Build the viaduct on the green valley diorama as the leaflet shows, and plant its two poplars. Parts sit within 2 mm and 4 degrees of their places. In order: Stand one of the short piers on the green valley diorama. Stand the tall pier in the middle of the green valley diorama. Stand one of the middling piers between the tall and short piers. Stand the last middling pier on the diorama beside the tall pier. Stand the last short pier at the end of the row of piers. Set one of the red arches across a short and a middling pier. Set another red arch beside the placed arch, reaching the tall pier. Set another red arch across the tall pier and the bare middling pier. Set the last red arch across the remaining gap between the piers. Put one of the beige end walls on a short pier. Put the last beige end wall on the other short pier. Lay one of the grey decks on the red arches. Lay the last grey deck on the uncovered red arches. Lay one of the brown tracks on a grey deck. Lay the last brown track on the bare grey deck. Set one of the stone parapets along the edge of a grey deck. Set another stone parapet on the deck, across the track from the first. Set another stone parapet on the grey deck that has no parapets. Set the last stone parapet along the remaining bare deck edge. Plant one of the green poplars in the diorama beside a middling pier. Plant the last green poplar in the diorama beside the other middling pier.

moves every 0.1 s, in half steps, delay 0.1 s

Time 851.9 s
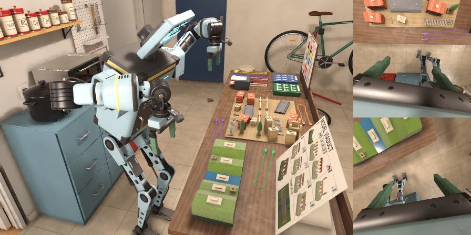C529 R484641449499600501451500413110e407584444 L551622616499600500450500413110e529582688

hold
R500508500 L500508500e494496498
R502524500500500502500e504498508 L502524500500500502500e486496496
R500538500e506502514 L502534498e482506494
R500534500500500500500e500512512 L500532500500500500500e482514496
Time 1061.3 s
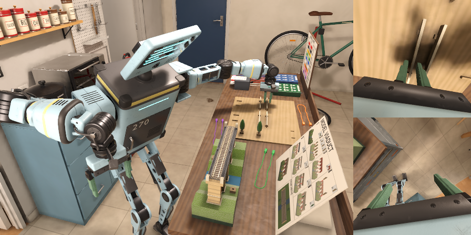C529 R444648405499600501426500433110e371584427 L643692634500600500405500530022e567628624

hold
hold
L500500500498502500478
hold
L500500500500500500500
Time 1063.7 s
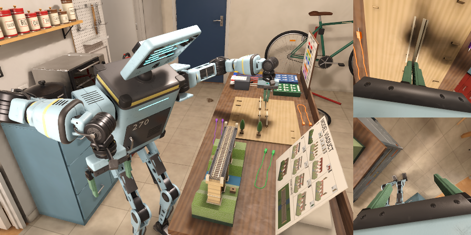C529 R444648405499600501426500433110e371584427 L622666585501600500405500532005e562626630

L451470400
L447470402
L445470404
L443470404
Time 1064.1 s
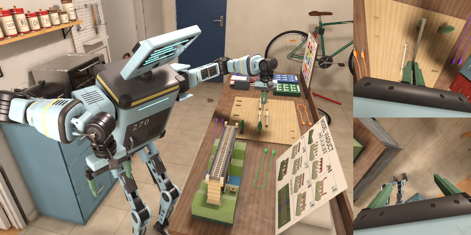C529 R444648405499600501426500433110e371584427 L611660564500600500405500532005e568624623

L443470406
Re498500500 L441470408500502500500e530482450
L437470411
L435470413
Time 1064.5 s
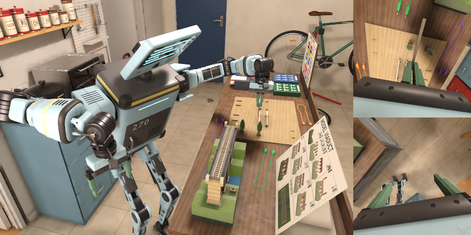C529 R444648405499600501426500433110e371584427 L598653544501600500405500532005e575621612

L431472415
L431470415
L429470417e521472426
L427470419e517470424
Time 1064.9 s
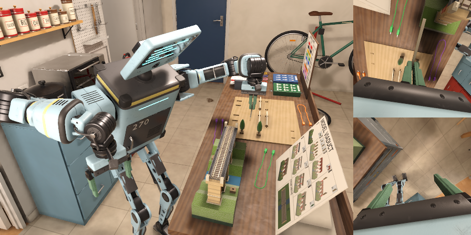C529 R444648405499600501426500433110e371584427 L583647526500600501405500532005e580616596

L425470421e513468418
L425472421e509470416
L425468419498502500500e501458418
L423472421e493452416
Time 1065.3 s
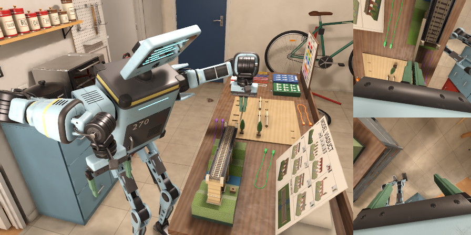C529 R444648405499600501426500433110e371584427 L567640509500600501405500533005e582608578

L423476421e487456410
L425488421e485470410
L435518431e487490422
L450542446e492506442
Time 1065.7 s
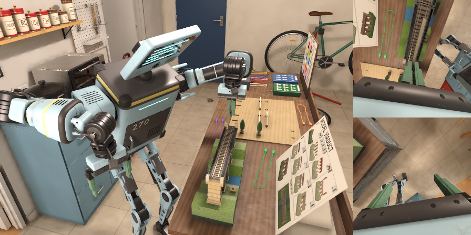C529 R444648405499600501426500433110e371584427 L551637492501600501406500533005e579601559

L472548470e498516468
L490540490e504516494
L500526500
L502512500
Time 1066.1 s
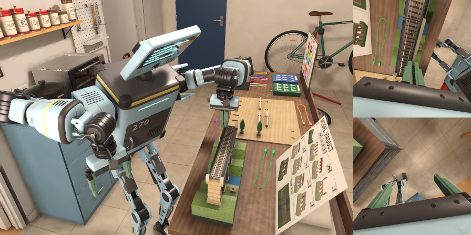C529 R444648405500600501426500433110e371584427 L545646486500600500406500533005e579604555

hold
L500500500
hold
hold
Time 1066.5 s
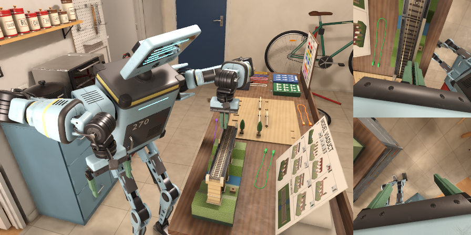C529 R444648405499600501426500433110e371584427 L546647486500600500406500533005e579605555

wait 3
L500508502498500500500
L498516504498500498500
L498518506498500496500
L498516504
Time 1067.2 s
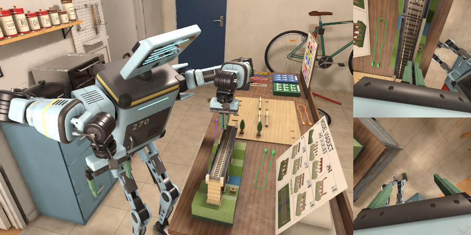C529 R444648405499600501426500433110e371584427 L545649487501600499406501533005e579606555

L500516502
L500514500
L500512500
L500512500
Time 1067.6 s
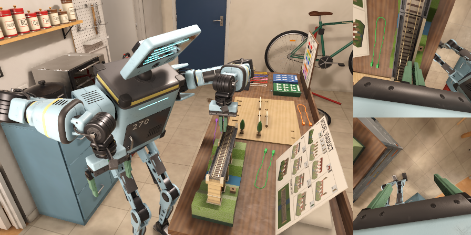C529 R444648405499600501426500433110e371584427 L545652487502600499406502533005e580607556

L500512500
L500510500
L500506500
hold
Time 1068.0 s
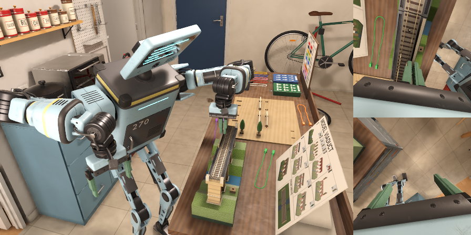C529 R444648405500600501426500433110e371584427 L545654487502600499406502533005e580608556

hold
L500500500
L500500500498500500510
L500500500498500500508
hold
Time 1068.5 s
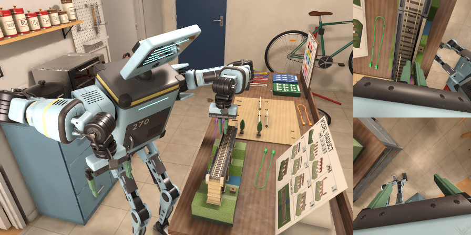C529 R444648405499600501426500433110e371584427 L545654487502600499406503533013e580608556

hold
L500496500
L500486500
L502470502
L510450518
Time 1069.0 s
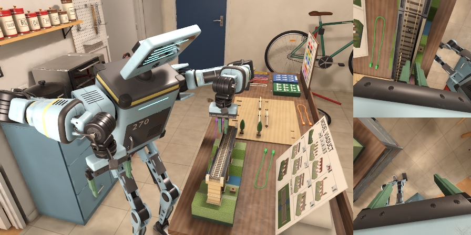C529 R444648405499600501426500433110e371584427 L545652487502600498406503533013e580607556

L520440538500500500509
L537458566e507488572
L551488588e509506594
L557512596502500500500e509524608
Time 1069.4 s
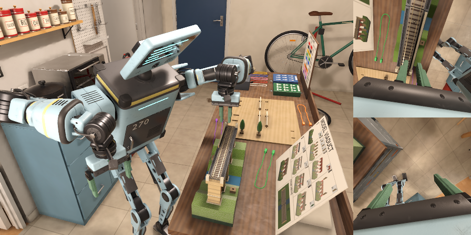C529 R444649405499600501426501433110e371584427 L551643498502600498406503533022e581605571

L555522596
L555530596
L555530594
L555530594
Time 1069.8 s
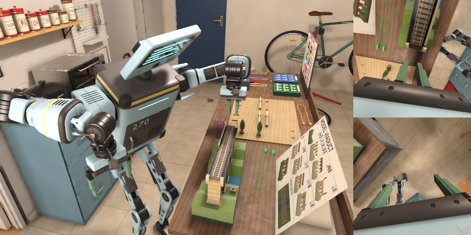C529 R444648405500600501426501433110e371584427 L564648518502600498406503533022e580613594

L555530596502498502500
L555530596
L555530594
L555528594
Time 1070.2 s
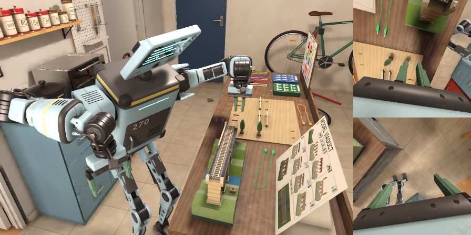C529 R444648405500600501426501433110e371584427 L575654539501600499405502533022e572621616

L555528594
L555528594
L555530596e449522562
L555530596e450522552
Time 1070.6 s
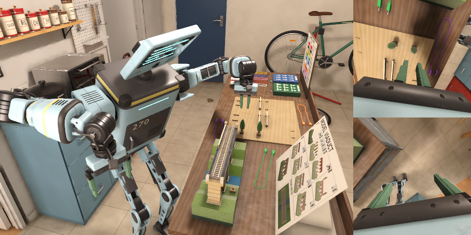C529 R444648405500600501426500433110e371584427 L587660559501600499405502533022e561626632

L555530594e454520544
L555528594502498500500e460516536
L555530594e464510530
L555530594e468506526
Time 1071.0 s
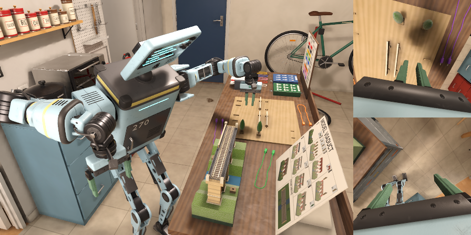C529 R444648405500600501426500433110e371584427 L599667579501600499405501532022e552629640

L555530596e474506520
L555530594500500500500e482506514
L555530594e490504508
L555530594e498502502
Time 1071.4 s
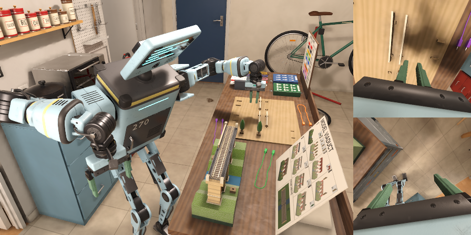C529 R444648405500600501426500433110e371584427 L611673600501600499405501532022e547631643

L555530594e504500500
L555528594502498500500e512496492
L555528592e520494488
L553528588e528494482
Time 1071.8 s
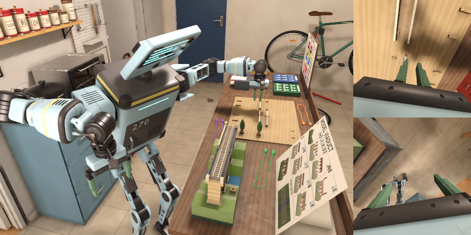C529 R444648405500600501426500433110e371584427 L623680620500600499405500531022e550630641

L549524580e532494476
L538518558e528496476
L526512536
L514506518
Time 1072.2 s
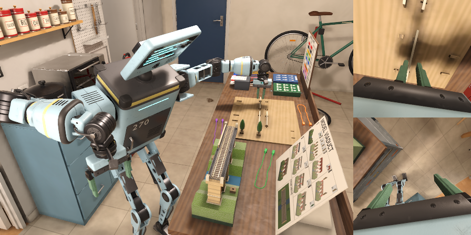C529 R444648405499600501426500433110e371584427 L632685635500600499405500531022e555629636

L508502508
hold
hold
hold
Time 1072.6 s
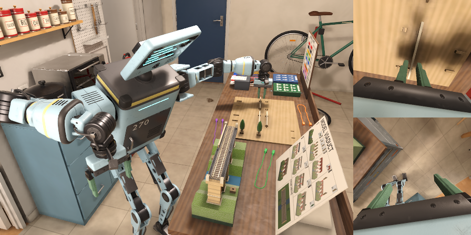C529 R444648405500600501426500433110e371584427 L634685637500600499405501531022e556629636

hold
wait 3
L500506502
L498516502500500502500
L498524502
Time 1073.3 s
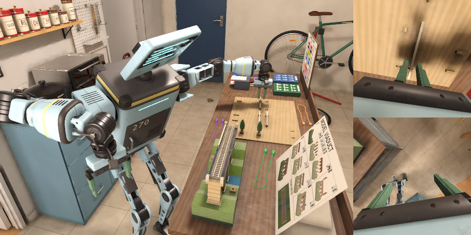C529 R444648405499600501426500433110e371584427 L634687637500600499405500531022e556629636

L498528502
L498522500
L500514500
L500506500
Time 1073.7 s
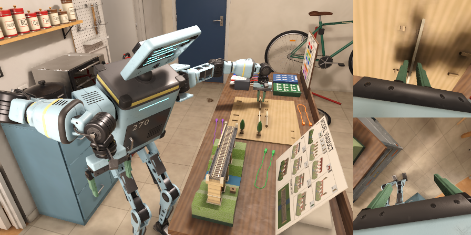C529 R444648405499600501426500433110e371584427 L633691638500600500405500531022e557629635

hold
hold
L500500500500500500478
hold
hold
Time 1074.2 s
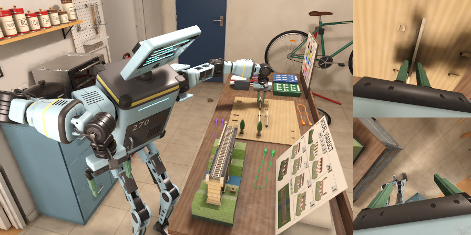C529 R444648405499600501426500433110e371584427 L633692638500600500405500531007e557629635

hold
hold
hold
L500488500
L500472498
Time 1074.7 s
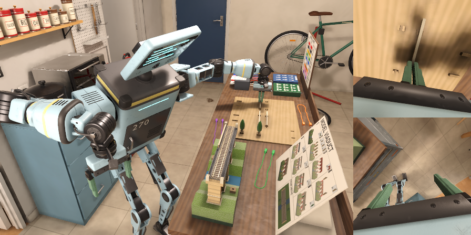C529 R444648405499600501426500433110e371584427 L633691638500600500405500531005e557629635

L496448488
L490432472
L482432448
L473442424e488504510
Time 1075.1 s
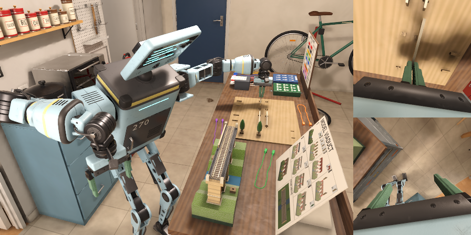C529 R444648405499600501426500433110e371584427 L631678632500600500405500531005e554628637

L469456408e494506508
L467468402e496502504
L467476398e502498500
L465482398500502502500e508500494
